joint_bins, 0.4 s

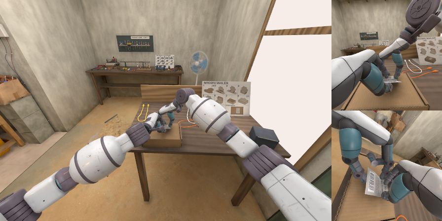R joints 87 21 -49 76 66 -75 -26, 866 -7 916, 3 -5 -100, 44 90 -3, 23, tips 21 36 154, 30 79 154, 6 80 155. L joints 70 36 -53 113 8 -57 85, 806 18 947, 44 -47 -77, -90 -20 -39, 18, tips 21 -29 152, 23 -80 155, 9 -55 90. Torso joints 437. Base. Head 0 31. Camera 225 0 1414, 85 0 -52, 0 -100 0

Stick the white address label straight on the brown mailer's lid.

128 128 128 128 128 128 128 55 128 128 128 128 129 129 128 128 128 124 130 129 136 126 124 129 26 128 122 128 128 128 128 128 128 129 128 128 128 128 128 128
